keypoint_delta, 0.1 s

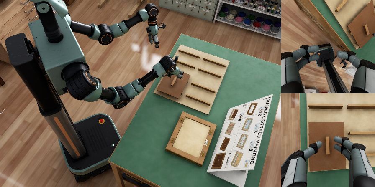R 187 1246 954, 27 88 38, 90 -9 -44, 31, tips 0 -25 145, 12 23 146, -12 23 147. L 69 1227 1174, 10 94 -32, 27 -34 -90, 41, tips 0 30 129, 12 -29 131, -12 -29 131. Base. Camera 2153, -2 84 55, 100 2 0

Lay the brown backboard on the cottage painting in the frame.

R507502509481510483489513479t500500500i500500500m500500500 L500500500502499497500502505t500500500i500500500m500500500 B500500500
